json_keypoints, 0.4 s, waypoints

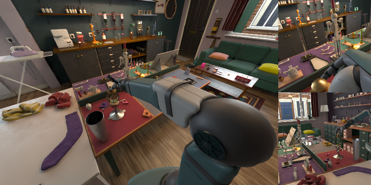R 568 268 1082, 28 72 -63, 93 -37 -1, 17, tips 15 24 125, 15 68 125, 6 45 63. Camera 25 161 1455, 78 -11 -62, -14 -99 0
{"arm": {"points": [534.5, 181.8, 1158.3, 550.7, 275.2, 1082.4, 585.5, 261.2, 1081.9], "thumb": [15.1, 23.9, 124.5], "index": [15.0, 68.0, 125.5], "middle": [6.4, 44.6, 63.0]}}

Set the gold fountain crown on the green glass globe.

{"arm": {"points": [542.1, 190.8, 1166.4, 542.9, 276.7, 1078.3, 594.5, 260.8, 1079.9], "thumb": [15.1, 12.0, 124.5], "index": [15.0, 81.0, 125.3], "middle": [6.4, 42.6, 70.0]}}
